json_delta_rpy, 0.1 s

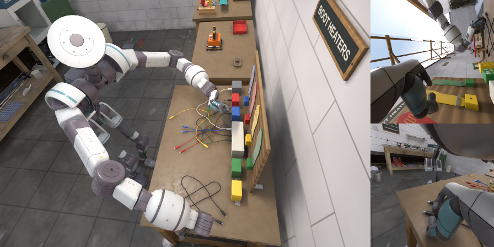R 713 -422 7, -34 -22 -91, -76 63 13, 11, tips 24 36 133, 26 80 135, 9 55 93. L 828 156 254, 93 -36 -6, 26 77 -58, 11, tips 24 -36 133, 26 -80 136, 9 -54 93. Base. Camera 993 -601 1127, -32 54 -78, 92 38 -11

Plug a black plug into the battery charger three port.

{"right": {"position": {"x": 0.3, "y": 0.1, "z": -2.5}}}
